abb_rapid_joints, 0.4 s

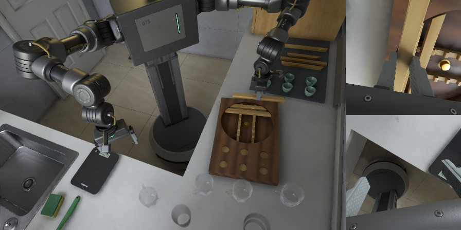R joints 120 38 -125 95 -73 22 143, 550 -343 297, 0 0 -100, 0 -100 0, 110. L joints 91 50 -110 114 -72 -8 26, 445 342 114, 0 0 -100, 80 -60 0, 20. Torso joints 778. Base. Camera 1067 -204 1010, -62 10 -78, 35 92 -16
T_ROB_R: MoveAbsJ [120.5,37.8,-124.6,95.2,-73.1,22.2,143.4], vmax, fine, tool0;
T_ROB_R: g_MoveTo 110.0;
T_ROB_L: MoveAbsJ [90.6,50.1,-110.2,114.2,-71.9,-7.6,26.0], vmax, fine, tool0;
T_ROB_L: g_MoveTo 20.2;
Set_torso [777.9];
Set_base [0.0,0.0,0.0];

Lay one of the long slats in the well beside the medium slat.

T_ROB_R: MoveAbsJ [120.4,37.9,-124.1,95.3,-73.6,22.1,143.5], vmax, fine, tool0;
T_ROB_L: MoveAbsJ [88.1,36.2,-112.1,104.3,-67.6,-7.3,31.5], vmax, fine, tool0;
T_ROB_L: g_MoveTo 16.2;
Set_torso [777.0];
